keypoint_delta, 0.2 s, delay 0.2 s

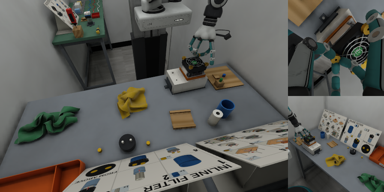R 268 428 627, -16 95 -25, -98 -19 -10, 14, tips 0 -15 131, 89 -29 145, 8 13 132, -9 12 131, -90 -29 145. Base. Camera 578, -4 76 64, 100 6 0

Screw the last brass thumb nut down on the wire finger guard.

R500501499502501506496497495t500498499i500500499m501501500r500501500l499500500 B500500500
